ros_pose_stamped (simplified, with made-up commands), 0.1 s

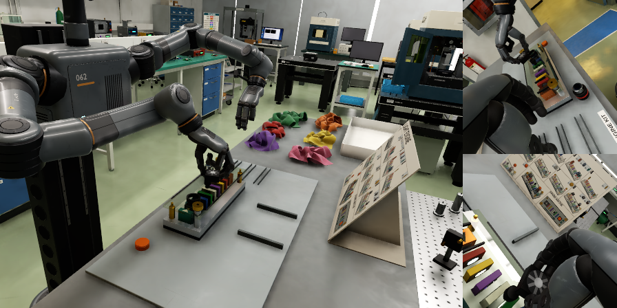R 516 4 144, -1 0 -100, 93 38 -1, 34, tips 16 24 123, 26 74 124, 6 74 124, -13 42 57. L 465 319 189, 0 0 -100, -17 99 0, 38, tips 17 -19 123, 26 -74 124, 6 -74 125, -13 -40 67. Base. Camera 888 -692 545, -38 83 -40, 89 44 7
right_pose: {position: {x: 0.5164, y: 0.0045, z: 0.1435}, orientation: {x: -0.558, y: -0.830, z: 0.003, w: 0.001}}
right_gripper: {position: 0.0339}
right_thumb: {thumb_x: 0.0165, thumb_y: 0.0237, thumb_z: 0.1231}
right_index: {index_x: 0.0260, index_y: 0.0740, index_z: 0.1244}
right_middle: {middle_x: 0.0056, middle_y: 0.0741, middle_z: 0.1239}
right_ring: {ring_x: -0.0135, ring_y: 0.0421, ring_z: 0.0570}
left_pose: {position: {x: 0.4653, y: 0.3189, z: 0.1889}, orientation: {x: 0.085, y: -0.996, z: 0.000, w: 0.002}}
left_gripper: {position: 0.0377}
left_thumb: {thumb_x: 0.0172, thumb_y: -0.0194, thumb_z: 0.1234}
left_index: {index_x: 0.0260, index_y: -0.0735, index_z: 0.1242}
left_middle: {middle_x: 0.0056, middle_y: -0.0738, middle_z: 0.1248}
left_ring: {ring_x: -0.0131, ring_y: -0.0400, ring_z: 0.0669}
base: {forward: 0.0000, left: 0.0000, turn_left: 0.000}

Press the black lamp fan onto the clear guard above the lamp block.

right_pose: {position: {x: 0.5062, y: 0.0597, z: 0.1424}, orientation: {x: -0.618, y: -0.786, z: 0.001, w: -0.002}}
right_gripper: {position: 0.0192}
right_thumb: {thumb_x: 0.0204, thumb_y: 0.0534, thumb_z: 0.1129}
right_index: {index_x: 0.0250, index_y: 0.0572, index_z: 0.1204}
right_middle: {middle_x: 0.0056, middle_y: 0.0584, middle_z: 0.1189}
right_ring: {ring_x: -0.0132, ring_y: 0.0413, ring_z: 0.0575}
left_pose: {position: {x: 0.4654, y: 0.3191, z: 0.1892}, orientation: {x: 0.085, y: -0.996, z: 0.000, w: 0.002}}
left_thumb: {thumb_x: 0.0172, thumb_y: -0.0193, thumb_z: 0.1234}
left_index: {index_x: 0.0265, index_y: -0.0736, index_z: 0.1242}
left_middle: {middle_x: 0.0056, middle_y: -0.0739, middle_z: 0.1248}
left_ring: {ring_x: -0.0133, ring_y: -0.0399, ring_z: 0.0670}
